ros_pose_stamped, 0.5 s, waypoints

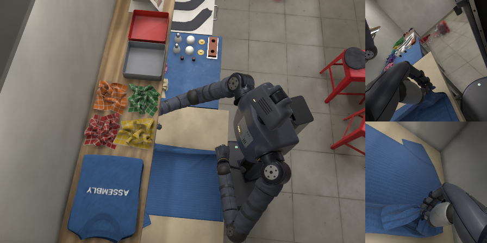R 617 -189 105, 1 1 -100, 65 76 1, 0, tips 16 43 123, 21 57 125, 4 57 125, -13 51 122, -27 53 109. L 162 -25 78, -9 -24 -97, 35 90 -26, 0, tips 14 -50 120, 23 -56 126, 5 -59 127, -13 -50 122, -28 -51 109. Base. Camera 557 421 1784, -12 -38 -92, -96 26 1
right_pose: {position: {x: 0.6174, y: -0.1893, z: 0.1046}, orientation: {x: 0.344, y: 0.939, z: 0.006, w: 0.002}}
right_gripper: {position: 0.0000}
right_thumb: {thumb_x: 0.0157, thumb_y: 0.0428, thumb_z: 0.1228}
right_index: {index_x: 0.0212, index_y: 0.0570, index_z: 0.1252}
right_middle: {middle_x: 0.0037, middle_y: 0.0569, middle_z: 0.1254}
right_ring: {ring_x: -0.0126, ring_y: 0.0514, ring_z: 0.1215}
right_little: {little_x: -0.0272, little_y: 0.0529, little_z: 0.1093}
left_pose: {position: {x: 0.1618, y: -0.0248, z: 0.0776}, orientation: {x: -0.181, y: -0.975, z: 0.128, w: 0.023}}
left_gripper: {position: 0.0000}
left_thumb: {thumb_x: 0.0135, thumb_y: -0.0501, thumb_z: 0.1198}
left_index: {index_x: 0.0225, index_y: -0.0562, index_z: 0.1259}
left_middle: {middle_x: 0.0049, middle_y: -0.0586, middle_z: 0.1267}
left_ring: {ring_x: -0.0128, ring_y: -0.0500, ring_z: 0.1222}
left_little: {little_x: -0.0280, little_y: -0.0513, little_z: 0.1092}
base: {forward: 0.0000, left: 0.0000, turn_left: 0.000}

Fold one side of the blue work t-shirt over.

right_pose: {position: {x: 0.6376, y: -0.1348, z: 0.0967}, orientation: {x: 0.305, y: 0.952, z: 0.005, w: 0.001}}
right_thumb: {thumb_x: 0.0174, thumb_y: 0.0567, thumb_z: 0.1162}
right_index: {index_x: 0.0204, index_y: 0.0460, index_z: 0.1209}
right_middle: {middle_x: 0.0042, middle_y: 0.0503, middle_z: 0.1225}
right_ring: {ring_x: -0.0126, ring_y: 0.0527, ring_z: 0.1216}
right_little: {little_x: -0.0280, little_y: 0.0543, little_z: 0.1093}
left_pose: {position: {x: 0.1701, y: -0.0024, z: 0.0731}, orientation: {x: -0.182, y: -0.968, z: 0.172, w: 0.033}}
left_thumb: {thumb_x: 0.0200, thumb_y: -0.0775, thumb_z: 0.1019}
left_index: {index_x: 0.0191, index_y: -0.0315, index_z: 0.1137}
left_middle: {middle_x: 0.0051, middle_y: -0.0427, middle_z: 0.1190}
left_ring: {ring_x: -0.0121, ring_y: -0.0502, ring_z: 0.1217}
left_little: {little_x: -0.0279, little_y: -0.0522, little_z: 0.1093}
